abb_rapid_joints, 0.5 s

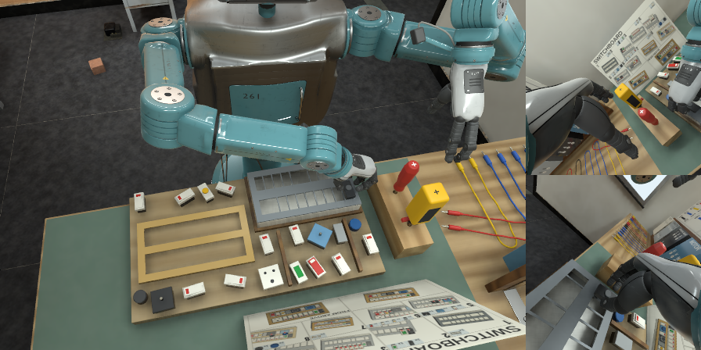R joints 119 -1 -102 84 120 -44 -20, 432 164 97, -1 0 -100, -9 100 0, 26, tips 15 26 124, 21 67 126, 4 67 125. L joints 103 65 -39 123 87 -112 51, 432 309 279, 0 0 -100, -100 0 0, 96, tips 15 12 123, 21 -106 124, 4 -106 125. Torso joints 208. Camera 842 -78 854, -51 5 -86, 9 100 0
T_ROB_R: MoveAbsJ [118.5,-1.0,-102.2,83.7,119.6,-44.2,-19.5], vmax, fine, tool0;
T_ROB_R: g_MoveTo 26.0;
T_ROB_R: Set_thumb [14.8,26.0,124.3];
T_ROB_R: Set_index [21.4,66.9,125.7];
T_ROB_R: Set_middle [4.0,67.0,125.2];
T_ROB_L: MoveAbsJ [103.3,65.0,-39.0,123.1,86.8,-112.3,50.9], vmax, fine, tool0;
T_ROB_L: g_MoveTo 96.0;
T_ROB_L: Set_thumb [15.2,12.0,123.1];
T_ROB_L: Set_index [21.2,-105.7,124.2];
T_ROB_L: Set_middle [4.1,-106.2,125.3];
Set_torso [208.2];

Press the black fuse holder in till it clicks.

T_ROB_R: MoveAbsJ [135.0,-4.4,-114.0,95.6,99.5,-31.7,37.3], vmax, fine, tool0;
T_ROB_R: g_MoveTo 11.3;
T_ROB_R: Set_thumb [15.1,29.4,124.8];
T_ROB_R: Set_index [21.6,63.9,125.4];
T_ROB_R: Set_middle [4.1,63.7,125.1];
T_ROB_L: MoveAbsJ [103.0,65.1,-39.0,123.1,86.6,-112.1,50.8], vmax, fine, tool0;
Set_torso [209.1];
